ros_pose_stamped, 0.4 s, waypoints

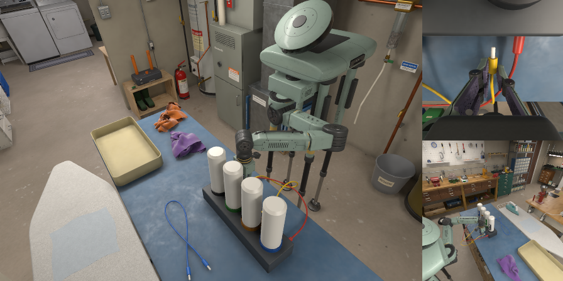R 625 143 41, 0 0 -100, -5 -100 0, 12. Base. Camera 1136 698 922, -42 -65 -64, -79 61 -9
pose: {position: {x: 0.6246, y: 0.1433, z: 0.0414}, orientation: {x: 1.000, y: -0.026, z: 0.001, w: 0.002}}
gripper: {position: 0.0124}
base: {forward: 0.0000, left: 0.0000, turn_left: 0.000}

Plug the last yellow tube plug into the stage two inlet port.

pose: {position: {x: 0.6283, y: 0.1481, z: 0.0394}, orientation: {x: 1.000, y: -0.027, z: 0.002, w: 0.001}}
gripper: {position: 0.0003}
base: {forward: -0.0002, left: 0.0002, turn_left: 0.000}
